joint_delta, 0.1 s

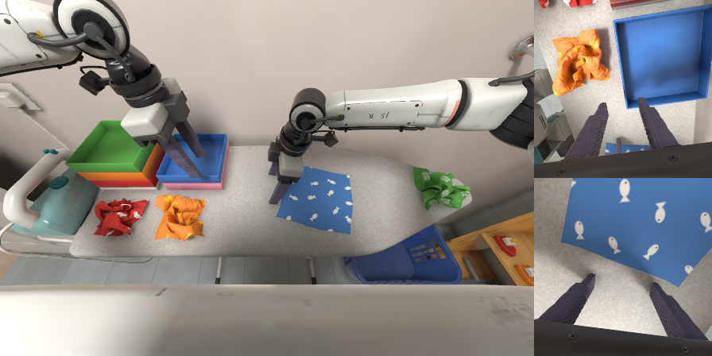R joints 91 25 -103 101 -88 66 -15, 428 -19 896, 0 21 -98, -100 0 0, 90. L joints 106 49 -97 112 -75 83 -27, 415 167 1018, 0 -14 -99, 100 0 0, 50. Torso joints 385. Base. Head 0 55. Camera 142 0 1343, 57 0 -82, 0 -100 0

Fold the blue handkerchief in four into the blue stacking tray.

R504511501507503502496500 L502487495495502492501500 B500500500 E500500
